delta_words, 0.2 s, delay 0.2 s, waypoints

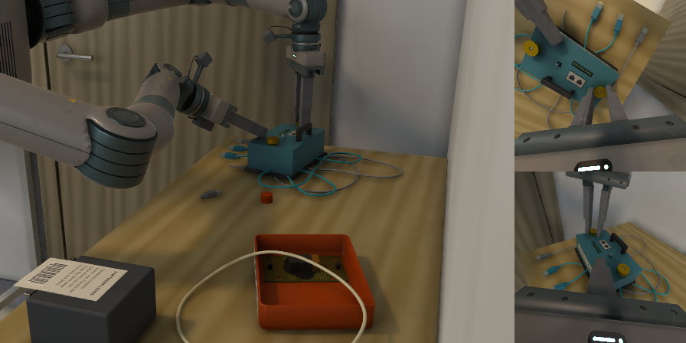R 13 381 1319, 75 48 46, 52 0 -85, 0. L 112 381 1414, 0 100 0, -27 0 96, 25. Base. Camera 466, 1 34 94, 100 -2 0

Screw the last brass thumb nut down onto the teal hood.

R right 1 down 9 near 1 tipnear 1 tipleft 1 open 1 L right 1 down 1 tipaway 0 close 5 B500500500
